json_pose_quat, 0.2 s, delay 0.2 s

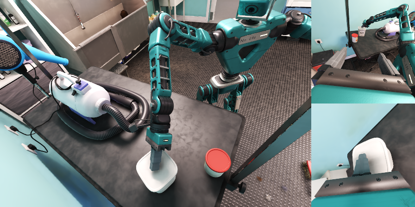R 526 -616 137, 64 -37 -67, -76 -38 -52, 0. L 316 99 345, 24 -91 -33, -97 -24 -4, 94. Camera 688 -570 637, -65 3 -76, 21 97 -15
{"right": {"position": [0.526, -0.616, 0.137], "rotation": [0.054, -0.726, 0.555, -0.403], "gripper": 0.000}, "left": {"position": [0.316, 0.099, 0.345], "rotation": [0.344, 0.637, -0.510, 0.465], "gripper": 0.094}}

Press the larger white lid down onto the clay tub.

{"right": {"position": [0.526, -0.616, 0.112], "rotation": [0.052, -0.727, 0.557, -0.397]}, "left": {"position": [0.317, 0.097, 0.345], "rotation": [0.344, 0.637, -0.511, 0.464]}}
